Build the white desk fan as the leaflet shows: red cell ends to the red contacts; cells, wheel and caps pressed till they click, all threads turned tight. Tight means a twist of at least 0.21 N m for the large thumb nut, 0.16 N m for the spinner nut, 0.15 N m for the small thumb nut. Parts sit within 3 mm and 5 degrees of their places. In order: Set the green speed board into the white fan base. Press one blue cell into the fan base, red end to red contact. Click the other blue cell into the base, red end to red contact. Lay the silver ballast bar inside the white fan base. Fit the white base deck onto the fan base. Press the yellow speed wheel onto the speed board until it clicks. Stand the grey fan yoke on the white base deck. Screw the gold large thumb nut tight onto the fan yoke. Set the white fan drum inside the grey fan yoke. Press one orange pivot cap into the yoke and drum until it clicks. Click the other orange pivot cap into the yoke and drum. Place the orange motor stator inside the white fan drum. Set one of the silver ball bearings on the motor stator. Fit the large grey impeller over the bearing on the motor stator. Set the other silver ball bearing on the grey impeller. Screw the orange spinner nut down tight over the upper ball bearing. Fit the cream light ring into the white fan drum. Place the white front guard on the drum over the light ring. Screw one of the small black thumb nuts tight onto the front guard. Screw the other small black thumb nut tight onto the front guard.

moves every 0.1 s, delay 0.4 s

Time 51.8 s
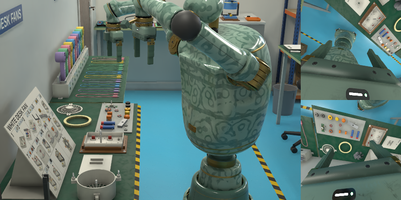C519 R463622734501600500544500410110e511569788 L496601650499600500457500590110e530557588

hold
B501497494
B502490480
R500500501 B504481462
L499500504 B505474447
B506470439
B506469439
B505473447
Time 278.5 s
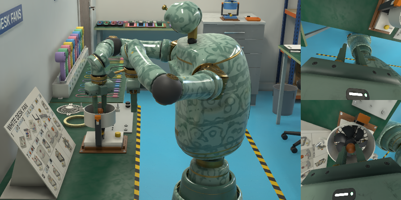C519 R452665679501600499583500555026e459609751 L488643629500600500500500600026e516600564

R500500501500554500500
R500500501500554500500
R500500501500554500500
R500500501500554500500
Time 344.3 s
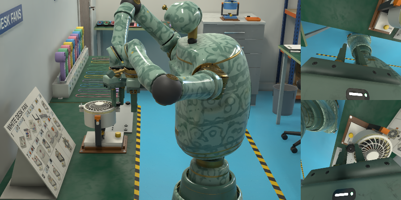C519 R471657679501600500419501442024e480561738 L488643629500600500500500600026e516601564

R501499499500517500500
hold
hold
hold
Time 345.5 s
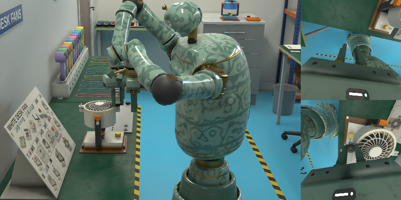C519 R471657679501600500408501461023e483559736 L488642629500600500500500600026e516601564

hold
R501491501
R501483503
R502482516500498500500
R502487531500495500500e502497536
R501499544500493500500e499502544
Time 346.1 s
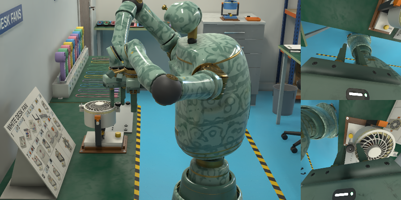C519 R471657678501600499408501460033e483559736 L488643629500600500500500600026e516601564

R501512550501493500500e498506545
R501518552501493500500e498510546
R502519553501492500500e495519553
R502519553501492500500e495528559
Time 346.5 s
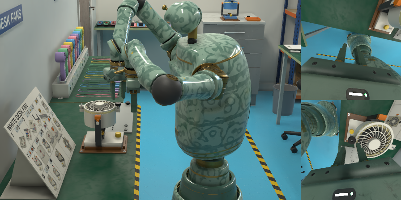C519 R471651685501600499410500457033e484557746 L488643629500600500500500600026e516601564

R502520554501492500503e498539564
R502520554501492500500e504549567
R501520553501492500500e512554566
R502520553501492500500e521559561
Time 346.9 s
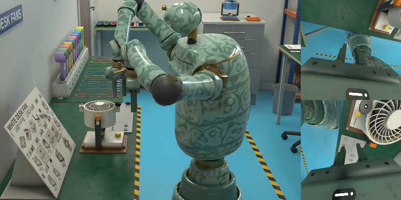C519 R471657706501600499415500447033e483562766 L488643629500600500500500600026e516601563

R503519553501492500500e532561557
R502520554501493500500e542561551
R502520554501493500500e547556541
R502520555502492500500e553548531
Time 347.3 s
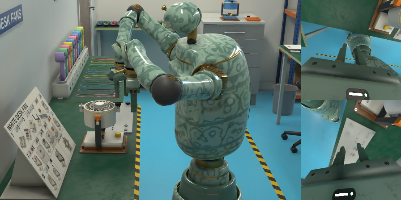C519 R472665728501600498422499437036e485581794 L488643629500600500500500600026e516601563

R503519554502492500500e553538522
R503519554502492500500e552531517
R503520555501492500500e550525510
R503520555501492500500e546521505
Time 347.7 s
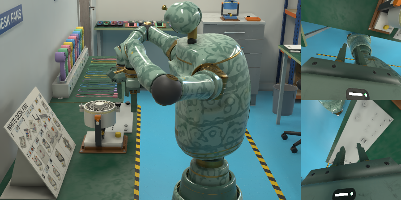C519 R472673750500600498429499429036e502607816 L488643629500600500500500600026e516601563

R503519553501492500503e539519501
R502518551501492500500e533518499
R502518549501493500500e528515498
R502514539501495500500e517511497
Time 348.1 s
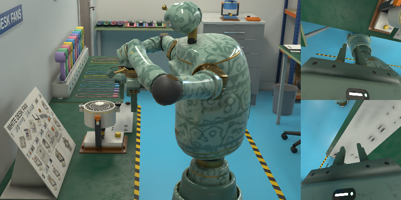C519 R473681772500600498438498421036e524621824 L488642629500600500500500600026e516601564

R502508525501497500500
R501504512501498500500
hold
R500500501
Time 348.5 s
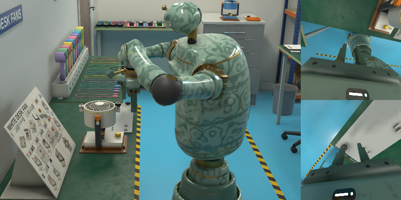C519 R473689793499600498447498415039e539628824 L488643629500600500500500600026e516601564

hold
hold
hold
hold
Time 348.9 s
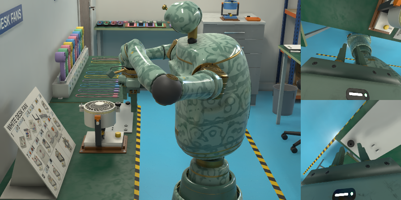C519 R473691800499600499450499413039e542630823 L488643629500600500500500600026e516601564

R500504500
R500509500
R500513500e497492502
R500515499e495490502
R501514499e496491502
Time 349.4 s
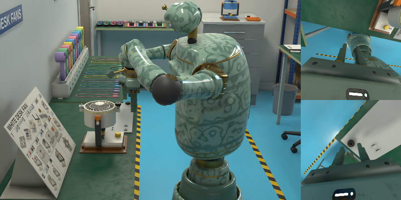C519 R473691800499600499450499413039e542630823 L488643629500600500500500600026e516601564

R501510500
R500505501
hold
hold
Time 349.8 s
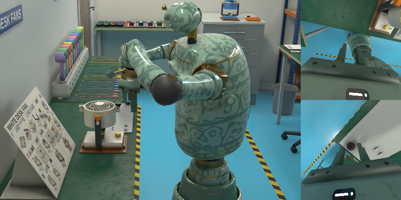C519 R473697800500600499450499413039e540627824 L488643629500600500500500600026e516601564

R501500499500501500461
hold
hold
R500499500
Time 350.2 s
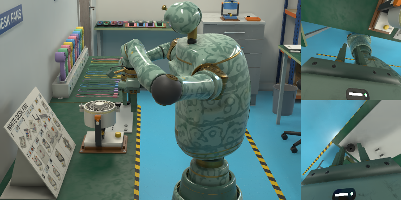C519 R473699800500600499450499413039e539626824 L488643629500600500500500600026e515601564

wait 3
R500494500
R500488499
R498480491500498500500
R493475480500496500500
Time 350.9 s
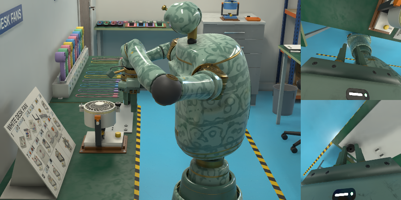C519 R473699800500600499450499414024e539626824 L488643629500600500500500600026e515601564

R488475466500493500500
R484480456500492500500
R483482452500491500500
R483481451499491500500
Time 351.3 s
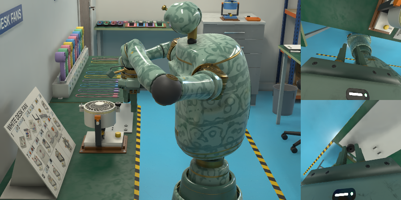C519 R473695798499600499450499413024e539625824 L488643629500600500500500600026e515601564

R483481450499491500500
R483481451499491500500e449480486
R482481451500491500500
R482480452500491501500
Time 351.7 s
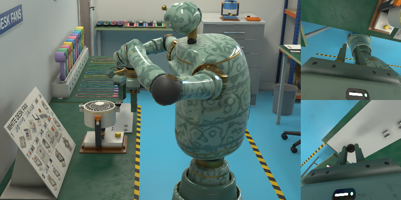C519 R467686782500600500460500408024e525620824 L488643629500600500500500600026e515601564

R483481451499491501500
R484481451499491500500
R484481451499491500500
R483481451499491501500
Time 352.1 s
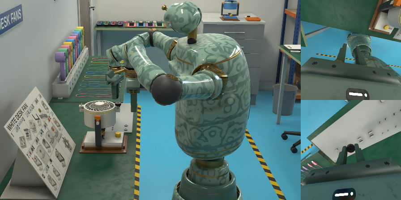C519 R460678761500600500473500404024e504611817 L488642629500600500500500600026e515601564

R483481451499491501500
R483481451500491500500
R483481451500491500500
R484482452499491500500
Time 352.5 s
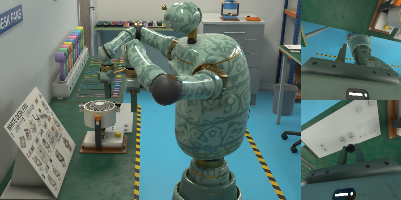C519 R453670740500600500486500401024e485603804 L488643629500600500500500600026e515601564

R484481452499491501500
R484481452499491501500
R483481451500491501500
R483481452500491500500
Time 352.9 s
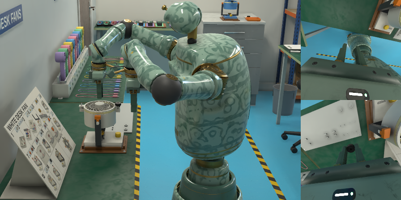C519 R447663722501600500498500400024e472596786 L488643629500600500500500600026e515601564

R484482454500491500500
R485483457499491501500
R489488468499493501500
R493492480
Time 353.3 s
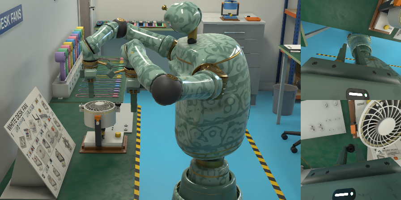C519 R439655699501600500513499401024e465591766 L488643629500600500500500600026e515601564

R496496491500499501500
hold
hold
hold
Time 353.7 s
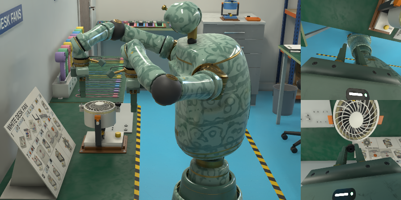C519 R434648681501600499525499403024e462590747 L488643629500600500500500600026e515601564

R500499501
hold
hold
hold
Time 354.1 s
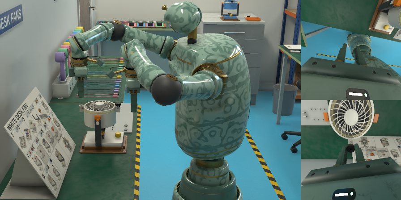C519 R432648678500600499526499403024e462590744 L488643629500600500500500600026e515601564

R500504501
R500509500500499500500
R499512500
R499513500
R500510500
R500506501
R501503500
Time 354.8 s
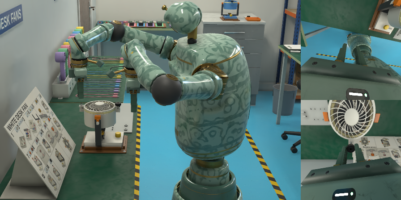C519 R432649678500600499526499403024e462591745 L488643629500600500500500600026e516601564

R501503500
R501503500
R501503500
R501502500
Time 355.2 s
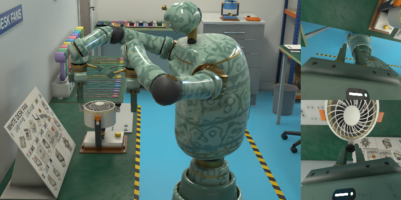C519 R432654678500600499526499404024e461594745 L488643629500600500500500600026e516601564

R501502500
R501502501
R501502501
R501501500
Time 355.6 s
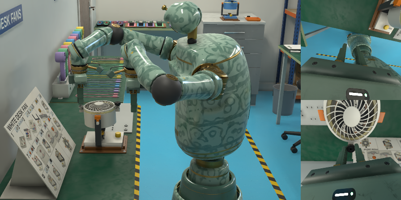C519 R432655678500600499526499404024e461595745 L488643629500600500500500600026e516601564

R501501500
hold
hold
R501500500499521500500
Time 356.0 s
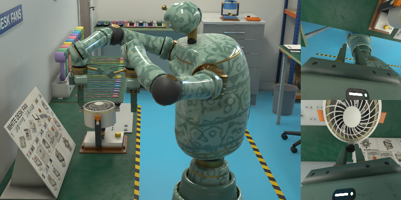C519 R432656678500600499526499404024e461595745 L488643629500600500500500600026e516601564

R501500500499541500500
R501499500500550500500
R500499500499550500500
R500499500499551500500
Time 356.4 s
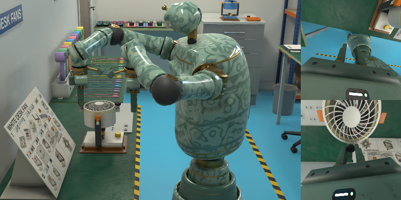C519 R432657678501600499526499404024e461595745 L488643629500600500500500600026e516601564

R501499499499551500500e508481494
R501499499499551500500
R500499500499547501500
R500499500499529500500
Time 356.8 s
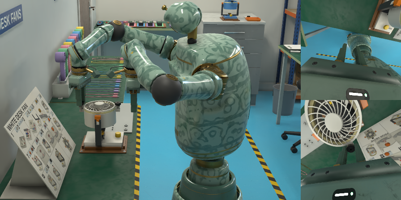C519 R432657678501600500462500408024e463590743 L488643629500600500500500600026e515601564

R500499500500511500500
hold
hold
R500499500500500500510
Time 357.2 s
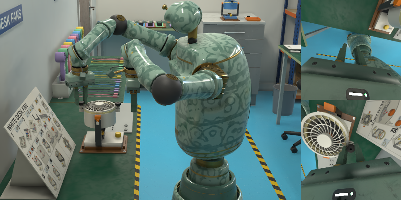C519 R433657678501600499410500456024e466583740 L488643629500600500500500600026e516601564

hold
hold
hold
R501500500500498500500
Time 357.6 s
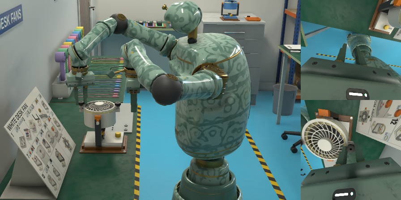C519 R433657678501600499406501465024e466582740 L488643629500600500500500600026e516601564

R501499500500492500500
R501498501500483500500
R501498501500467501500
R500499501500452501500
R500500500501445500500
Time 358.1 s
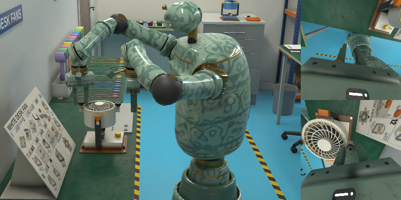C519 R432657678501600499406501465034e466582740 L488643629500600500500500600026e516601564

R500500500501444500500
R500500500500445500500
R501500501500444500500
R501500501500445500500
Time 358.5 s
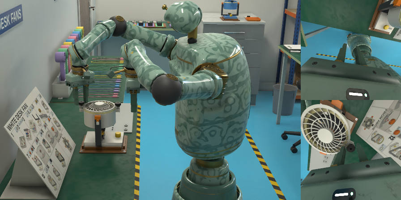C519 R433656678501600499425500434034e464586742 L488643629500600500500500600026e516601564

R501500500500444500500
R501500500500443500500
R500500500500444500500
R500500500500444500500
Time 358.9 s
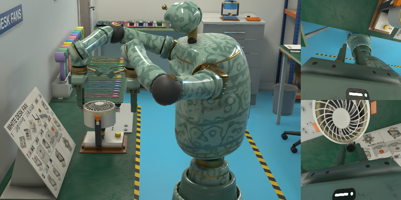C519 R432656678501600499506499400034e461594745 L488643629500600500500500600026e516601564

R501500500500444501500
R501500500500443501500
R501500500501444501500
R501500500501444500500
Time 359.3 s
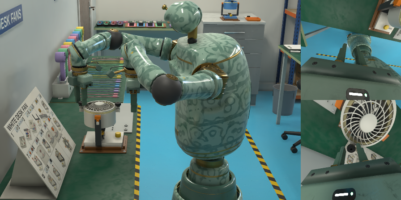C519 R432656678501600499571498430034e459602746 L488643629500600500500500600026e516601564

R501500500500444500500
R500500500500445500500
R501500500500444500500
R501500500500443500500
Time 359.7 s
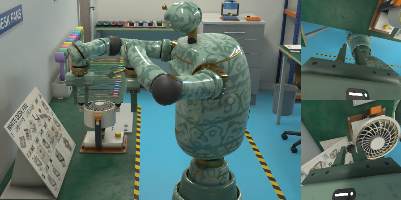C519 R432656678501600499599500515034e459609746 L488643629500600500500500600026e516601564

R501500500500444501500
R500500500500444501500
R501500500500444500500
R501500500500444500500e500507498
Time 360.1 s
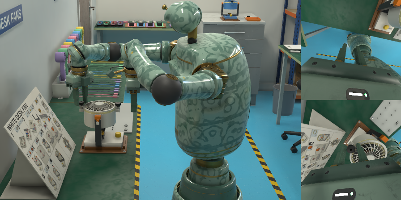C519 R432656678501600499557500582034e458616744 L488643629500600500500500600026e516601564

R500499500500448500500
R500499500500467500500
hold
hold
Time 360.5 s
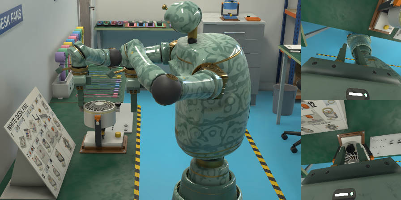C519 R432656678501600499478501597034e459623742 L488643629500600500500500600026e516601564

R501499501500500501466
hold
hold
R500500500
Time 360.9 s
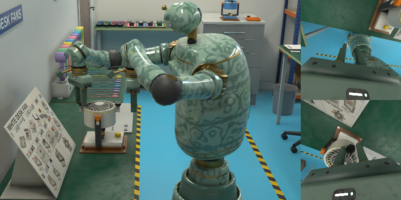C519 R432656678501600499433502575034e459624741 L488643629500600500500500600026e516601564

R500500500500502500500
R500500500500508500500
R500501500500517500500
R500501500500533500500
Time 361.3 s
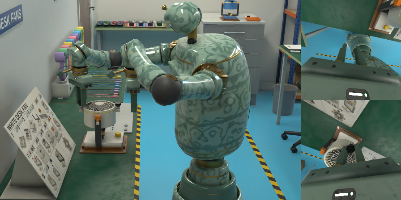C519 R433656678500600499433501574024e459624742 L488643629500600500500500600026e516601564

R500500501500546500500
R501500501500552500500
R501499500500554501500
R500499500500553501500
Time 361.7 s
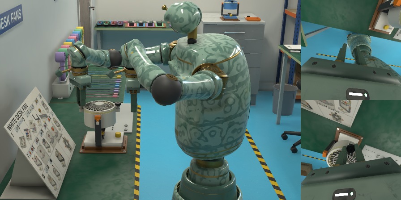C519 R432656678501600499443502582024e459623742 L488643629500600500500500600026e515601564

R500499500500553500500
R500499500499553500500
R500499500499553500500
R500499500499553500500
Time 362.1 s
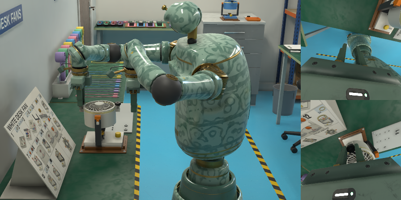C519 R432657678501600499521501598024e458616744 L488643629500600500500500600026e516601564

R500499500500554500500
R500499500500554501500
R500499500500554501500
R500499501500554500500
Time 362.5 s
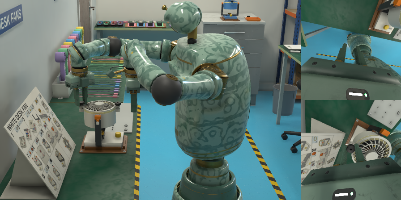C519 R432657678501600499584499554024e458609745 L488643629500600500500500600026e516601564

R500499501499554500500
R500498500499553501500
R500498500500553501500
R500498500500554500500
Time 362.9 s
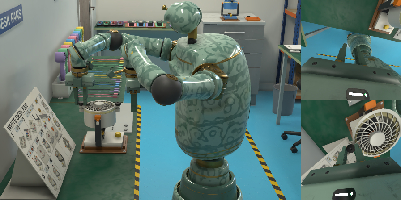C519 R432657678501600499599499489024e459601745 L488643629500600500500500600026e516601564

R500498500499554500500
R500498500499554500500
R500498500499553500500
R500498500499554500500
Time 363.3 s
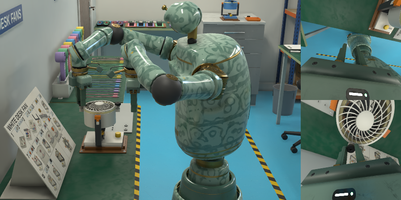C519 R432657678501600499554499416024e461595745 L488643629500600500500500600026e515601564

R500498500499553500500e504490497
R500498500500553500500e501498499
R500499500500554500500
R500499499499553500500
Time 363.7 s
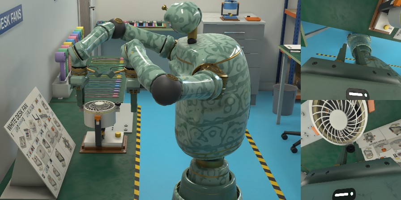C519 R432657678501600499478499402024e463588743 L488643629500600500500500600026e515601564

R500498499499550501500
R500498500500532501500
hold
hold
